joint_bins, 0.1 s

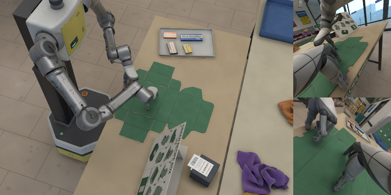R joints 49 36 -72 99 71 -45 -26, 553 -16 13, 5 1 -100, 0 100 1, 74, tips 9 -11 133, 16 112 134, 6 47 80, -10 44 71. L joints -1 29 -52 123 7 -45 33, 402 14 12, 3 -38 -92, -82 52 -24, 31, tips 14 -17 122, 16 -83 124, 7 -47 80, -11 -43 72. Torso joints 801. Base. Camera 906 -1062 1713, -19 52 -83, 94 35 1

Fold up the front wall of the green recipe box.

128 128 128 128 128 128 128 180 128 129 128 128 128 128 128 128 128 128 128 128 129 128 128 128 129 128 128 75 128 128 128 128 128 128 128 128 128 128 128 128 128 128 128 128
